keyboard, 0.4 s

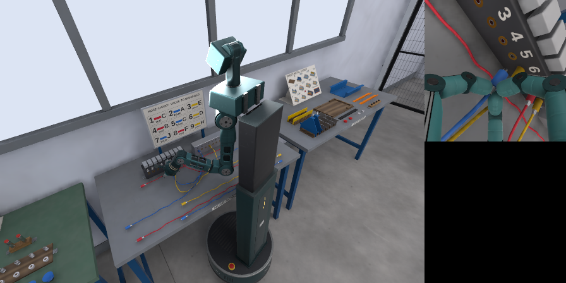R -361 966 965, -35 70 63, 60 -35 72, 7, tips 0 -13 135, 10 6 134, -9 5 136. Base. Camera 1030, -5 62 79, 100 8 0

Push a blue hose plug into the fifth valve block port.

> a8 f15 w20 e1 x7 thumb 0 1 0 middle 2 0 0
